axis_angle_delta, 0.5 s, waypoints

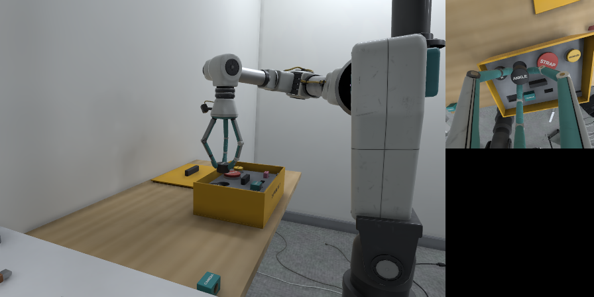R 428 -209 134, 0 0 -100, -67 -75 0, 37, tips 0 -24 199, 22 12 199, -21 12 199. Base. Camera 79 539 343, 42 -89 -19, -90 -43 2

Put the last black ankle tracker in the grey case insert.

position: 0.0 0.0 -0.6; rotation: -0.96 0.28 0.01 0.4; gripper: 2.2; thumb: 0.0 1.0 -0.3; index: -1.4 -0.9 -0.5; middle: 1.4 -0.8 -0.4
base: 0.0 0.0 0.0
